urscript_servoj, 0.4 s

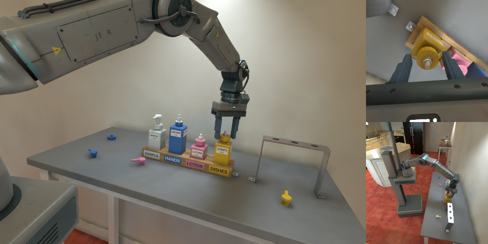R joints 50 57 18 59 -16 66 -58, 559 -442 139, -1 1 -100, -41 91 1, 54. Torso joints 570. Base. Camera -173 -338 367, 96 7 -26, 9 -99 8
servoj([0.8715, 1.0003, 0.3097, 1.0380, -0.2858, 1.1525, -1.0055])
rq_move(131)
set_torso([0.570])
set_base([0.000, 0.000, 0.0000])

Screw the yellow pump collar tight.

servoj([0.9438, 1.0247, 0.4679, 1.0367, -0.4260, 1.1780, -1.7659])
set_base([0.000, 0.000, 0.0002])
